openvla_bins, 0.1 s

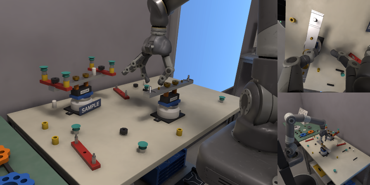R 64 -54 934, -6 94 34, -88 -21 43, 36, tips 0 -28 175, 30 125 157, 0 31 178, -30 125 157. Base. Camera 428, 6 -94 -34

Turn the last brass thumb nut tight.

131 128 130 128 128 128 65 128 127 129 128 128 128 128 128 128 128 128 128 128 128 128
